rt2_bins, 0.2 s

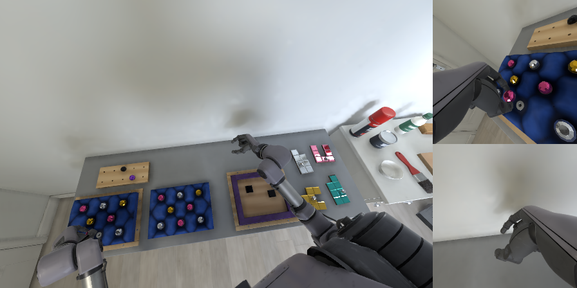R 438 -271 152, 39 63 -67, 79 -60 -11, 22, tips 15 21 125, 23 72 126, 5 43 74, -11 40 66, -27 38 59. L 440 449 86, -3 7 -100, -87 -49 -1, 12, tips 14 -28 124, 22 -65 125, 5 -45 64, -12 -42 57, -28 -39 52. Base. Camera 214 -33 802, 39 -23 -89, -52 -85 0

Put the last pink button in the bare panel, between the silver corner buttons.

0 128 128 128 128 128 128 196 128 128 128 128 128 128 128 128 128 128 128 128 128 128 128 120 125 117 133 123 128 255 128 128 128 128 128 128 128 128 128 128 128 128 128 128 128 128 128 128
